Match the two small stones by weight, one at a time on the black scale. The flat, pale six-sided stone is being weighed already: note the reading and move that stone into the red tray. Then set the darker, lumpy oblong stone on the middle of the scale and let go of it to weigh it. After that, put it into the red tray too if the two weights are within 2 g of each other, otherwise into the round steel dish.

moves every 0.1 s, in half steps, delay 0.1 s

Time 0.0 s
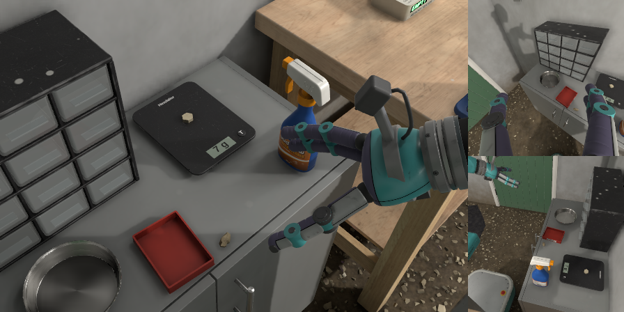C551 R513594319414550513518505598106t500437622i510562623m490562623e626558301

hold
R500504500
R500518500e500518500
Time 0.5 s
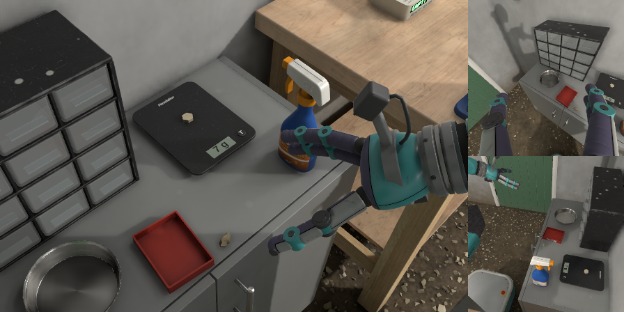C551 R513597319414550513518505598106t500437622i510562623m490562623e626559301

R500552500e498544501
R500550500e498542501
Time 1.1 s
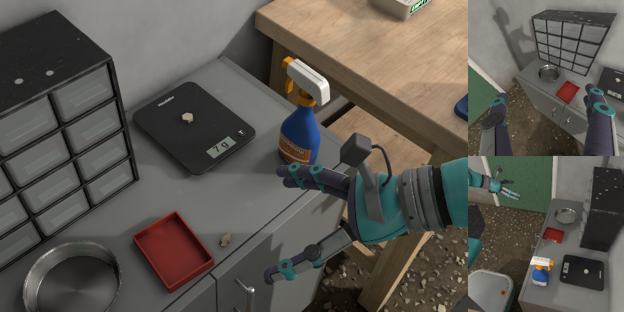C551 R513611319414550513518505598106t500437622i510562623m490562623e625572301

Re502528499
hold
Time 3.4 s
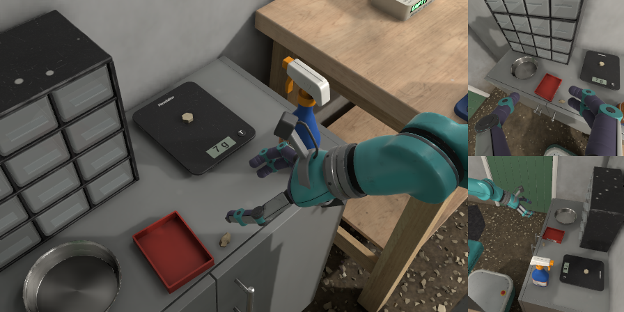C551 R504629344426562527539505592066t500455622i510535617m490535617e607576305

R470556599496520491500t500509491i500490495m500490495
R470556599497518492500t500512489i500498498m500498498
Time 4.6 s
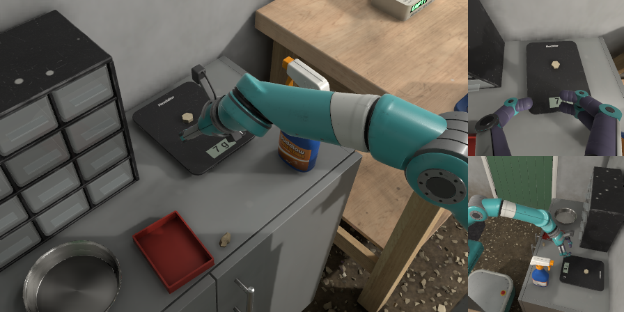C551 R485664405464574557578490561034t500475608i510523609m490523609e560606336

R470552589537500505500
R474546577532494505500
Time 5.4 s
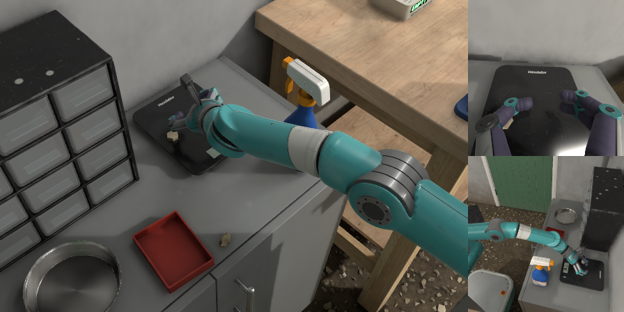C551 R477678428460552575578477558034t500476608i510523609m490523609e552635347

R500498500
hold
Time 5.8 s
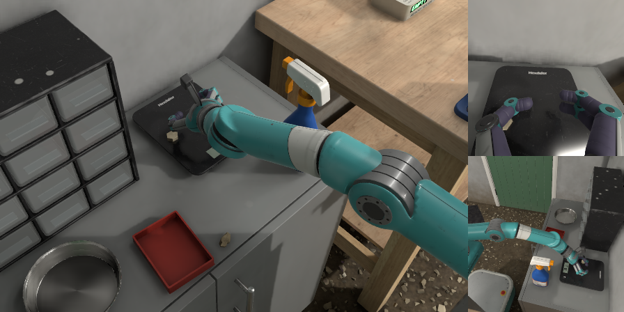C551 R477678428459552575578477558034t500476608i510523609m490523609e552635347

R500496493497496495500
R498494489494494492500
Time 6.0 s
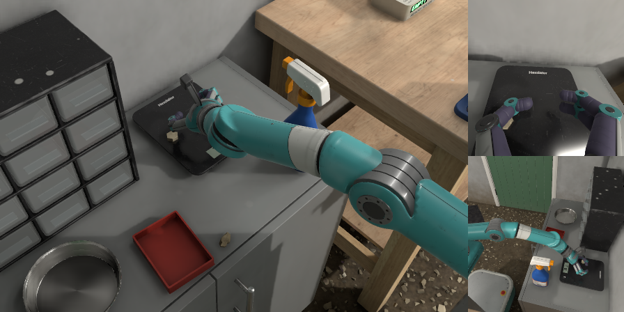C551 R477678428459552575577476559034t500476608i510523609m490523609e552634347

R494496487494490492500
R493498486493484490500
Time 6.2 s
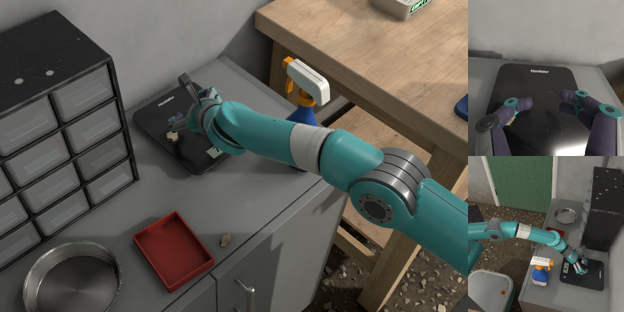C551 R477678427459555573575475561034t500476608i510523609m490523609e552634347

R493498486493482490500
R493496486492480491500
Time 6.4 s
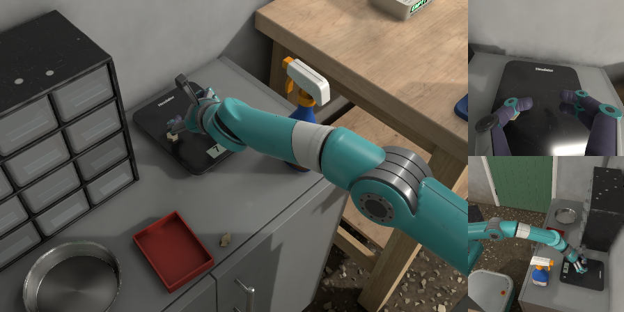C551 R476678425456558569570474566034t500476608i510523609m490523609e552633347

R493500486492480491500
R492500488493478493500
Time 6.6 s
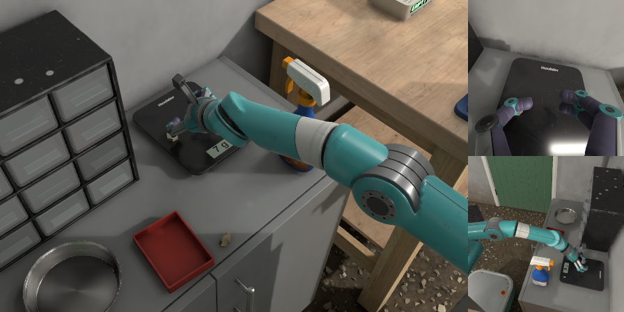C551 R475677423454561564565474572034t500476608i510523609m490523609e553632347

R492500488494476494500
R492500488495474496500
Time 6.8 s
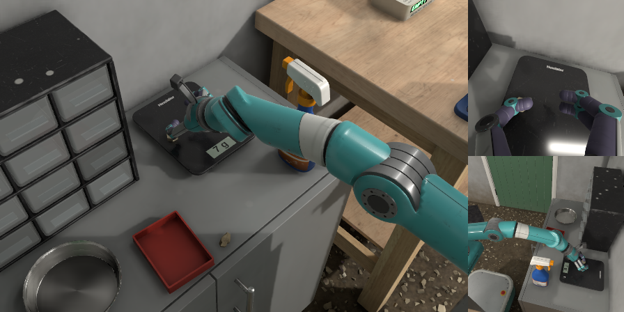C551 R474677422450564559558474577034t500476608i510523609m490523609e553632348

R492500488495474496500
R492502488496474498500
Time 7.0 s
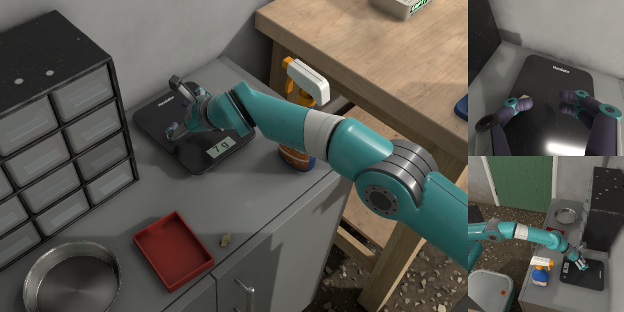C551 R473677421446566553551475582034t500476608i510523609m490523609e554632349

R492502488497474499500
R493500486499474503500
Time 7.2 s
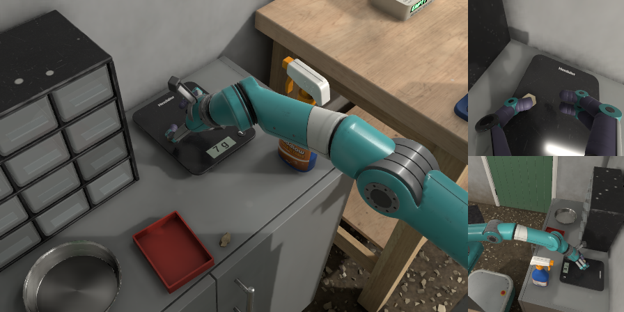C551 R472678419442567547543475587034t500476608i510523609m490523609e555632350

R491502487499476503500
R492502488499480503500
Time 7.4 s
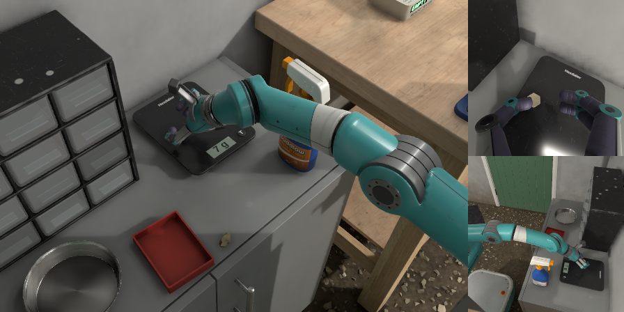C551 R471678418438566542535476591034t500476608i510523609m490523609e556632351

R492502488499482503500
R493502490501486504500
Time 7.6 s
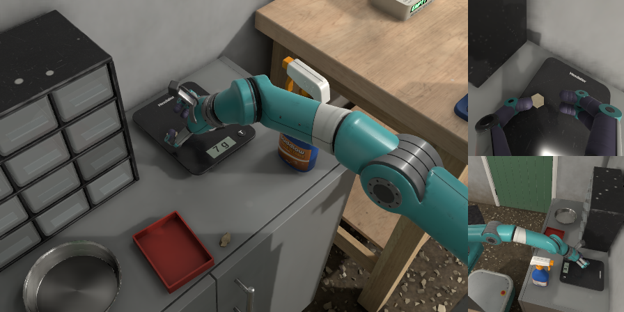C551 R471678416434566537529476593034t500476608i510523609m490523609e556632352

R496502493501490504500
R498502497
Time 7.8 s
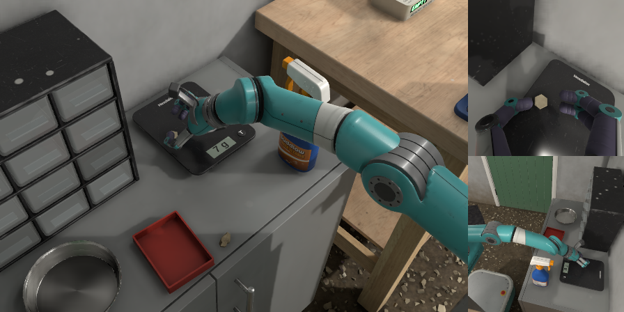C551 R470678415432564534525476594034t500476608i510523609m490523609e557632352

R499500498500498500500
hold
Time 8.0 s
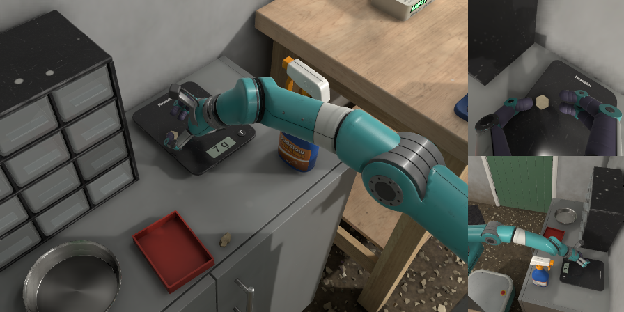C551 R470678415431564533524477594034t500476608i510523609m490523609e557632352

hold
R500502500
R500506500
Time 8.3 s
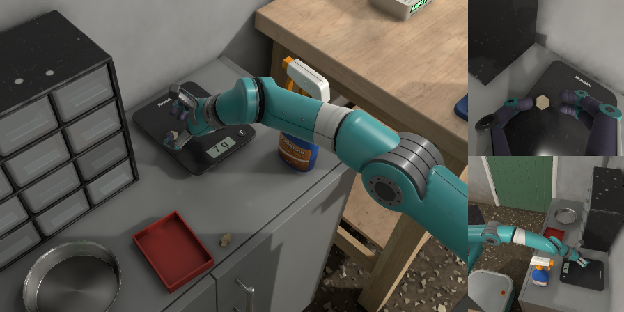C551 R470678415431564533524476594034t500476608i510523609m490523609e557632352

R498508501
R496510501
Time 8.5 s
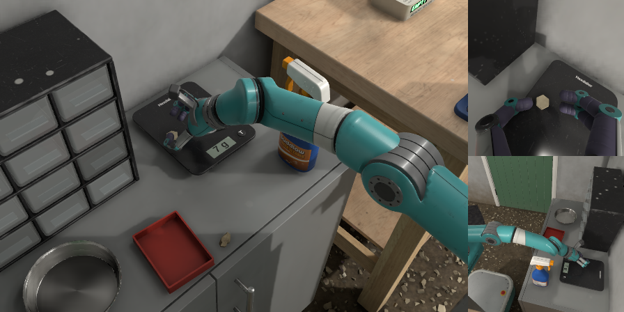C551 R470679415431564533524476594034t500476608i510523609m490523609e557632352

R496510501
R497510502500498500500
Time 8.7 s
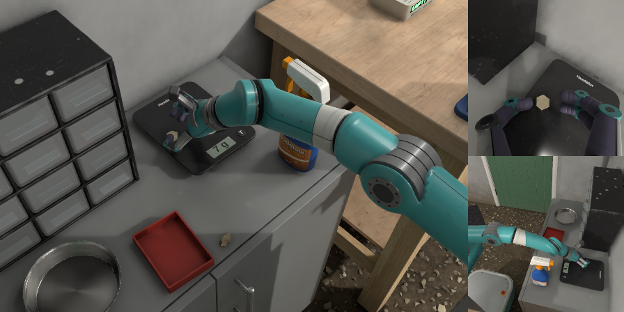C551 R469680415431564533524477594034t500476608i510523609m490523609e557634353

R497512502
R497512502
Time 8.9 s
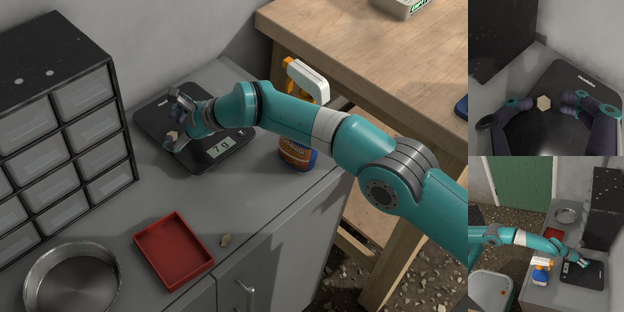C551 R469681415431564533523477594034t500476608i510523609m490523609e556635353

R496512501
R496510501
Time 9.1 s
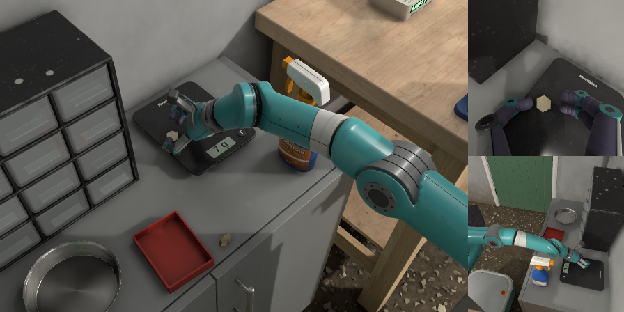C551 R468682416431564533523477595034t500476608i510523609m490523609e556637353

R497510502498500501500
R497510502
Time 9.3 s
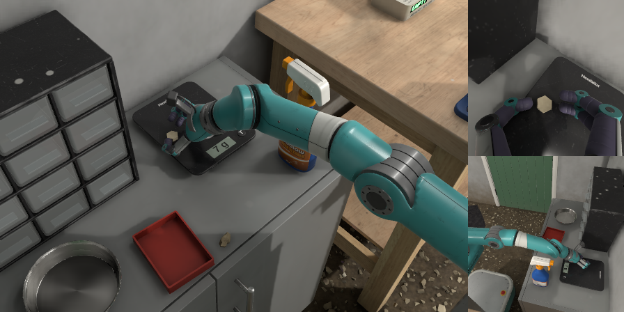C551 R468683416431564533523477595034t500476608i510523609m490523609e556639353

R498510501
R500512500
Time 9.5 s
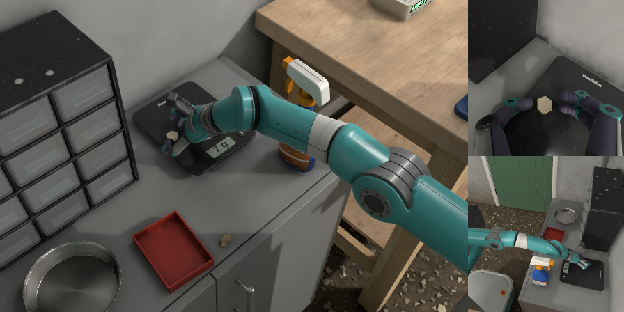C551 R468684416431564532523477595034t500476608i510523609m490523609e556642354

R500514500
R500518500
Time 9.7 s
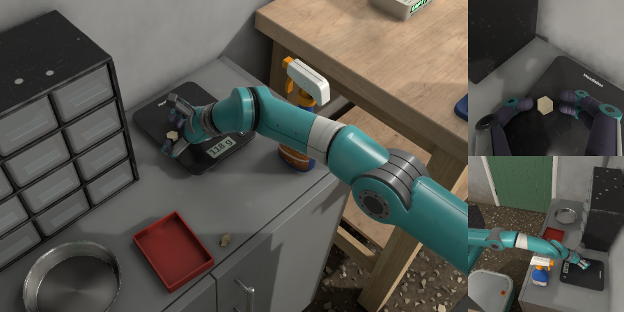C551 R468685416430564532523477595033t500476608i510523609m490523609e556642354

R500500500
hold
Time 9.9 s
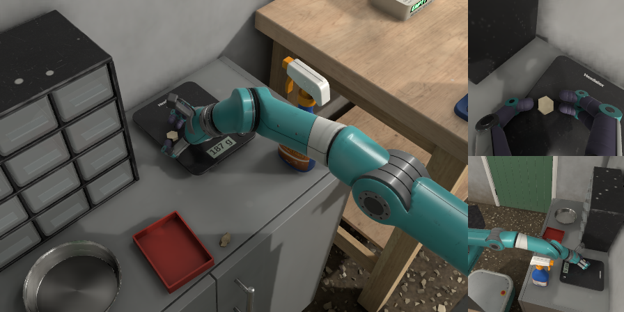C551 R468685416430564532523478595032t500477607i510523609m490523609e556642354

Rt500498502
Rt500499501
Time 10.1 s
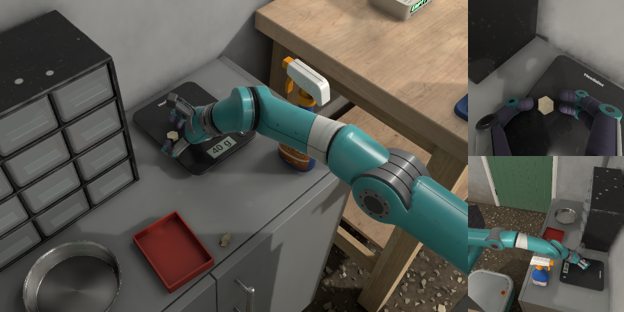C551 R468685416431565532523478595033t500476608i510523609m490523609e556642354

hold
hold
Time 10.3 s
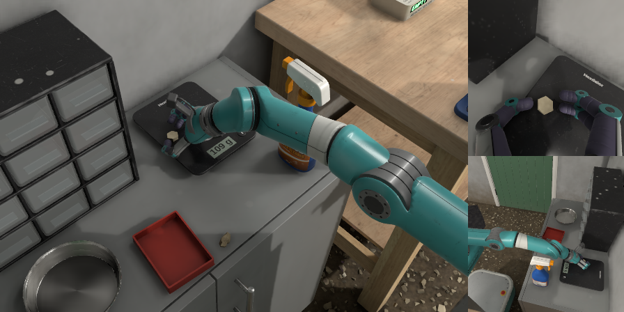C551 R468685416430564532523478595033t500476608i510523609m490523609e556642353

R498502501502498499500t500504500i500495500m500495500
R499504503
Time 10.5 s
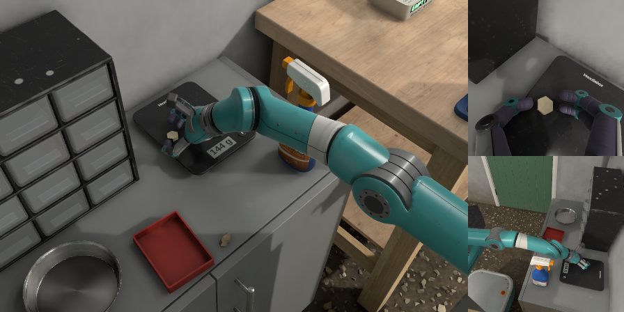C551 R468685416430564532523478595033t500476608i510523609m490523609e556642353

Rt500504500i500495500m500495500
R499506503t500503500i500495500m500495500
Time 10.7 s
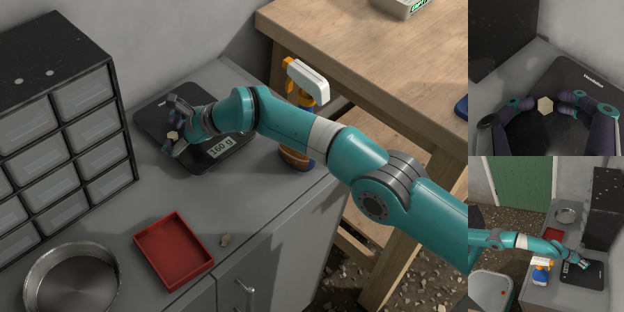C551 R468685416430564532522477595028t500478608i510520609m490520609e556643354

Rt500503500i500495500m500495500
Rt500503500i500495500m500495500
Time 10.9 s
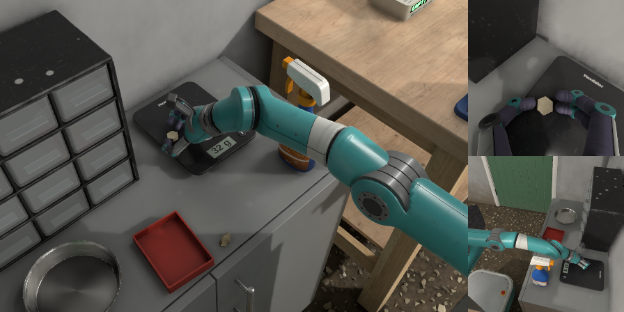C551 R468685416430564532522477595024t500480608i510518609m490518609e556644354

Rt500504500i500495500m500495500
Rt500504500i500495500m500495500
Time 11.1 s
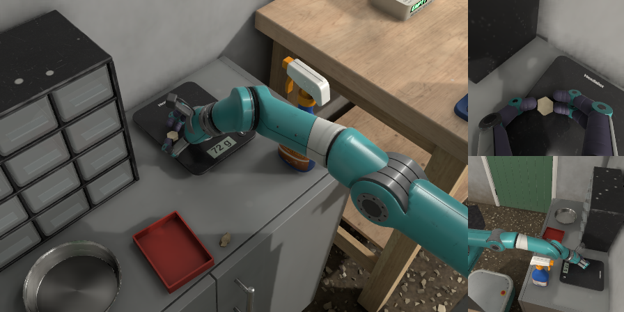C551 R467685416430564532522477595020t500481608i510515609m490515609e555644354

R501504502t500499500i500495500m500499500
Ri500495500
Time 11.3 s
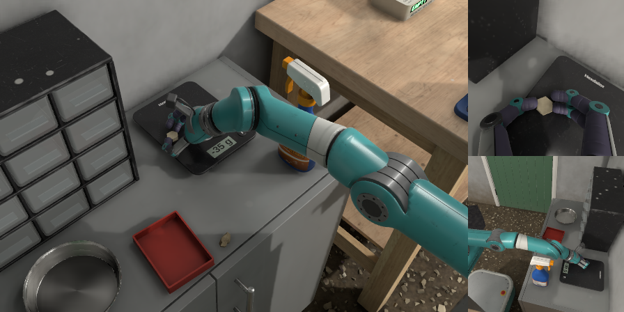C551 R468685416430564532522477595016t500482609i510512609m490514610e555644354

Ri500495500
Ri500495500
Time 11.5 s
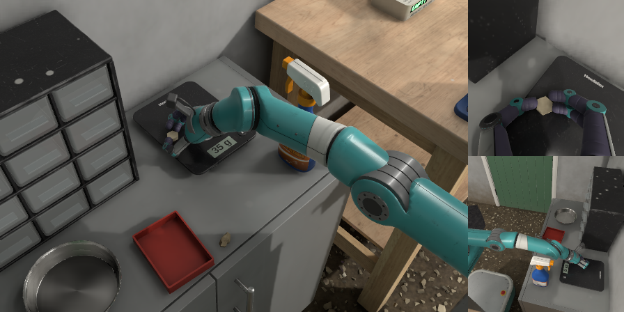C551 R468685416430564532522477595015t500482608i510509609m490513609e556643354

Ri500495500
Rt500504499i500500499m500498499
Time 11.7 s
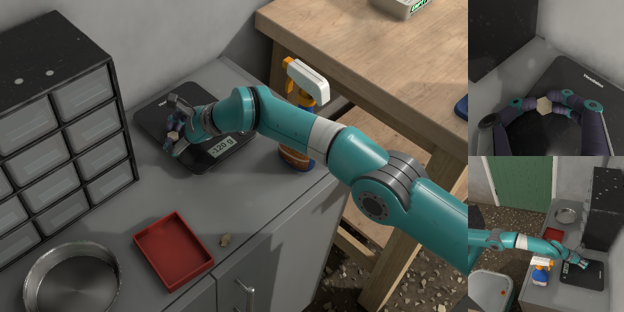C551 R468685416430564532522477595014t500481608i510506609m490513609e556643354

Rt500506498i500499498m500497498
Rt500507498i500499498m500495498
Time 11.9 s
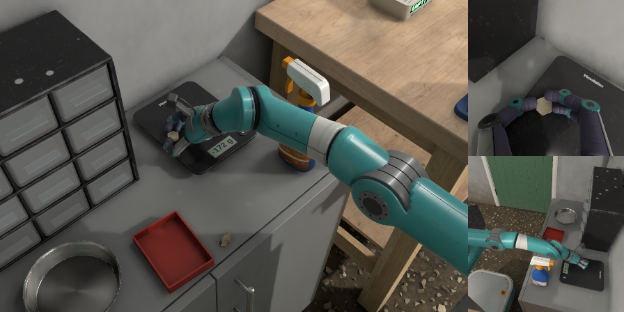C551 R468685416431564532522477595013t500482608i510504609m490513609e556643354

hold
Rt500506498i500498499m500493498
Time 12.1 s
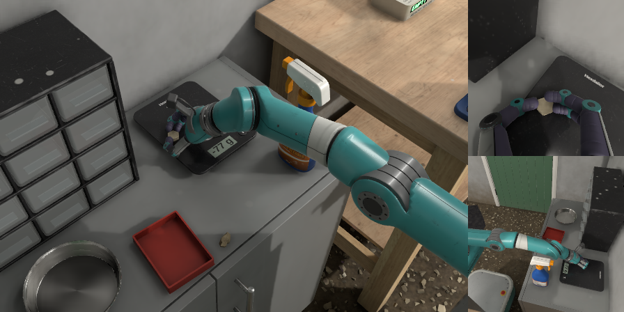C551 R468685416431564532522477595011t500483608i510504608m490514609e556643354

R500502500
R501490497502498499500t500506497m500492497
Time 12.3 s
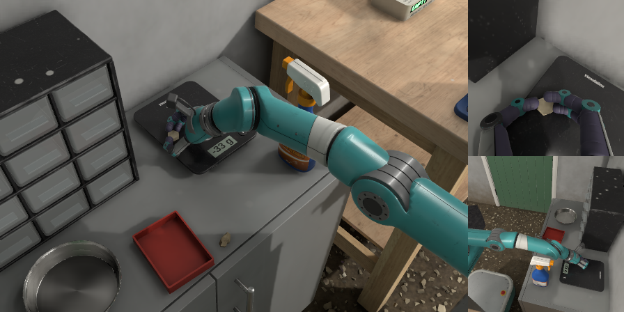C551 R468685416431564532522477595011t500484608i510504607m490514609e556643354

R502476489501494497500
R503466469498488494500t500505497
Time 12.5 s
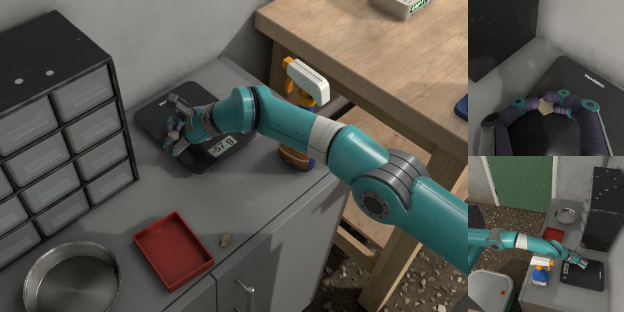C551 R468685416431565532521477595010t500484608i510503607m490514610e556642354

R506466448496484491500t500503499i500501501m500494498
R507478423495474489500
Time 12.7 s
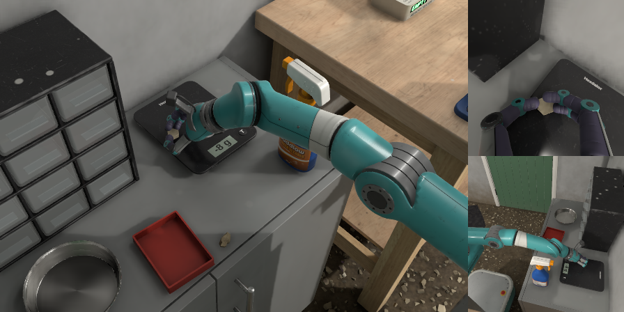C551 R468681413431566529517476596010t500484608i510503607m490514610e556636353

R507490405495466489500
R508498399499462491500t500504498
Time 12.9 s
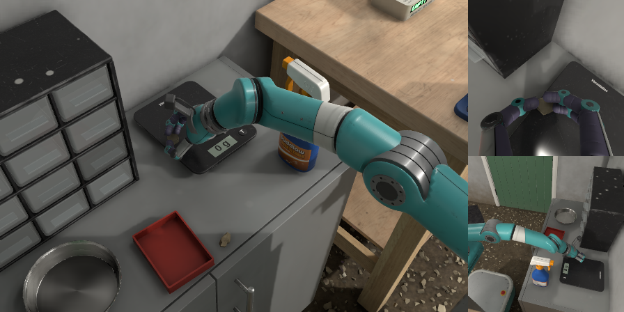C551 R469679406431569522509477597010t500484609i510503608m490514610e557628350

R507502397500460493500t500505497m500494497
R508502396501460497500i500499500
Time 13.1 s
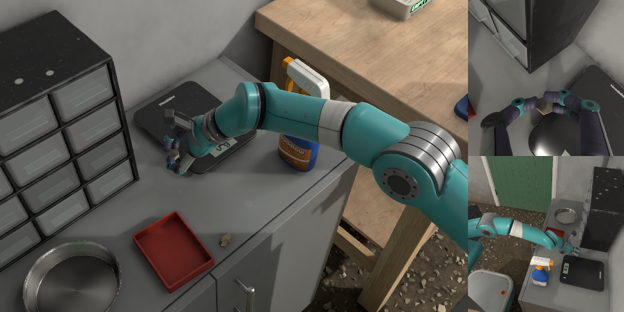C551 R470678395431571513495477597011t500484609i510503608m490514610e558621347

R508500396500460500500t500506497i500499499m500493497
R509500398500462500500
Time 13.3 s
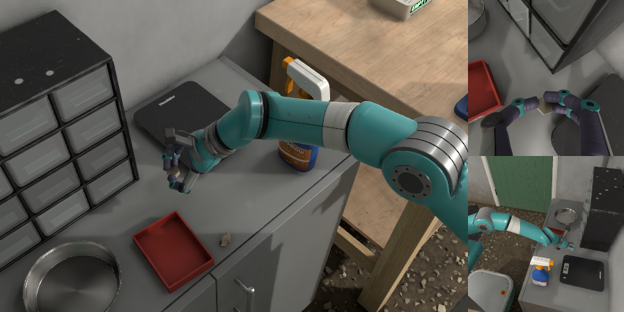C551 R471679385431572504481477596010t500484609i510503608m490514610e559615344

R510500400500464500500i500499499
R508506411500470500500
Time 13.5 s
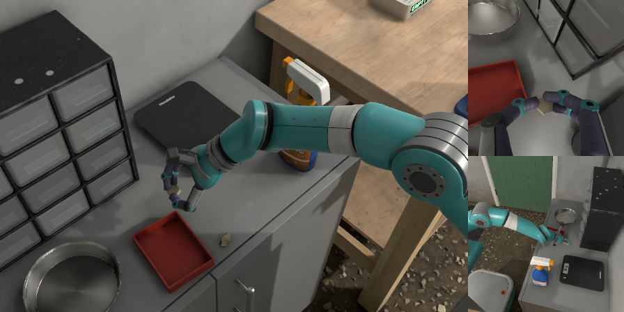C551 R472679374431572495469477592010t500484609i510503607m490514610e560611341

R506510426500476500500
R505518449497484499500
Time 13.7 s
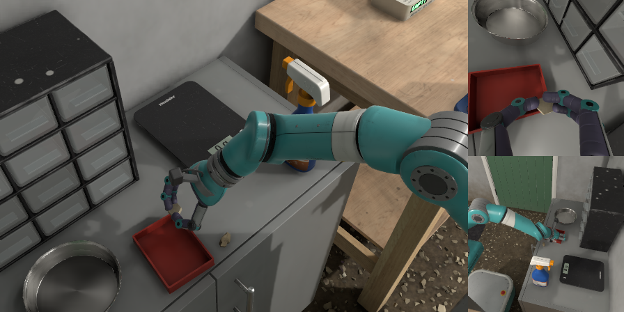C551 R473679364432572488459476588010t500484609i510502607m490514610e560608338

R503522469496490498500t500504498i500501501m500494498
R503516486t500503498i500502501m500495498
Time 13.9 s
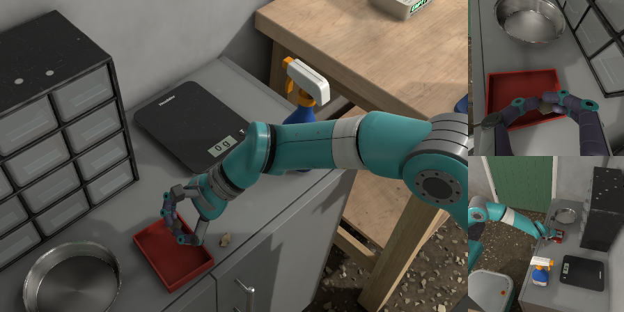C551 R474680358432572483454476585010t500484609i510502607m490514610e560607337

hold
R500500500
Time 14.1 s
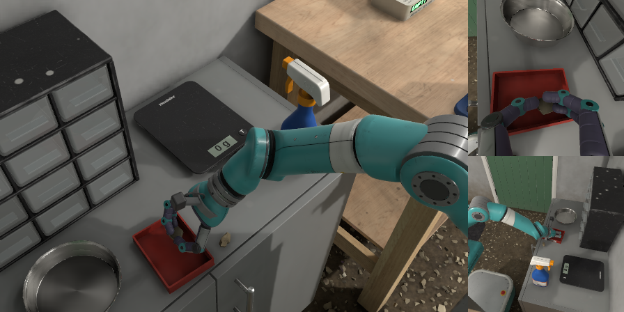C551 R474683356433572481452478585010t500484609i510503607m490514610e559607337

hold
R498502501
R497506499
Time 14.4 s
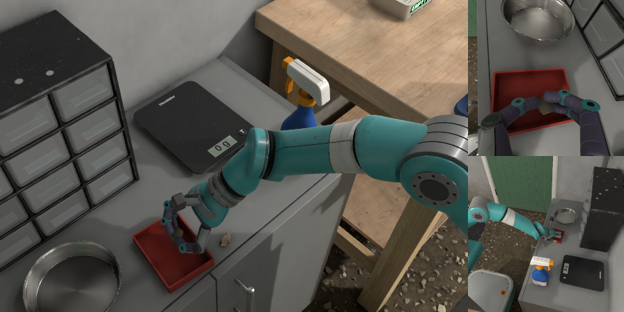C551 R474683356434572481452478585011t500484609i510504608m490514610e559607337

R497512499
R497516499501498502500
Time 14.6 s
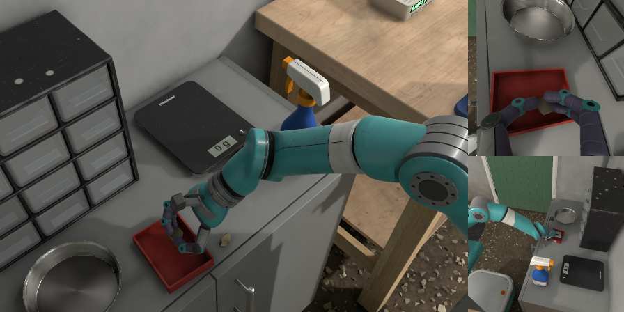C551 R474683356434572481452478585011t500484609i510504608m490514610e559608337

R499520498
R499520498
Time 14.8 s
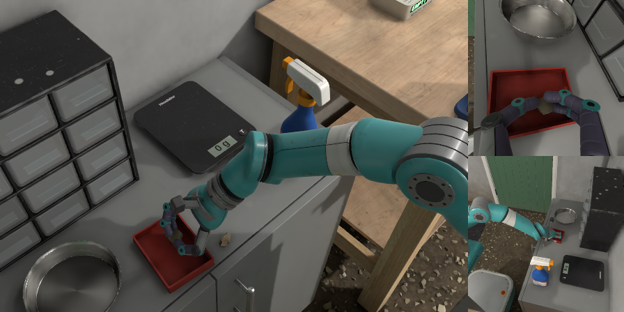C551 R474685356433572481451477584011t500484609i510504608m490514610e558609337

R499516498
R499512498
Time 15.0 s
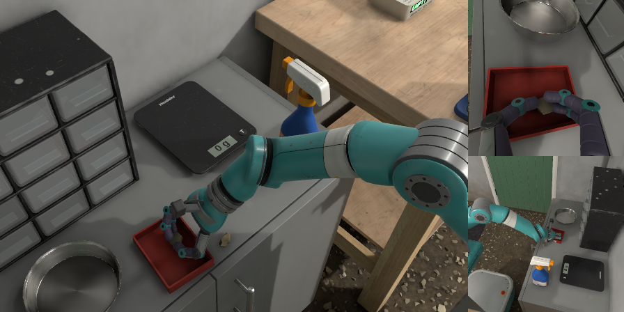C551 R473687356433572481451477584011t500484609i510504608m490514610e558610337

R500508500
R500506500
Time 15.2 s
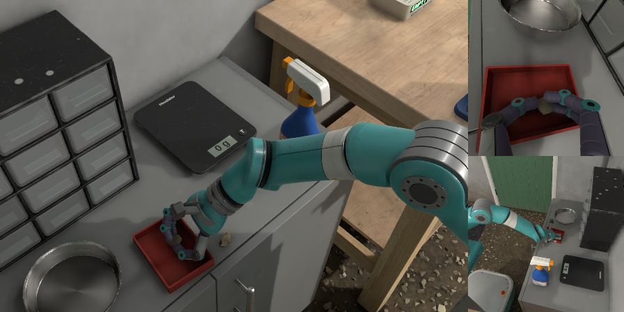C551 R473688356433572481451477584011t500484609i510504608m490514610e557611338

hold
hold
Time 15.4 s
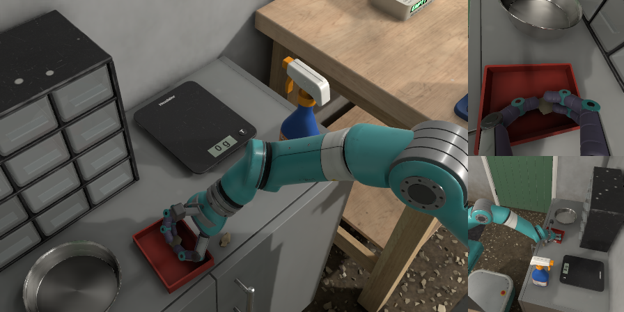C551 R473689356433572481451477584011t500484609i510504608m490514610e557611338

R500500500
Rt500502499m500496498
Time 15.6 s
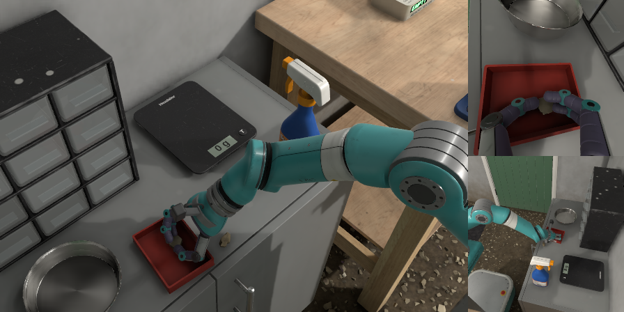C551 R473689356433572481451477584011t500484609i510504608m490514610e557611338

Rt500501500m500499500
R500498500t500499500i500501500m500501500
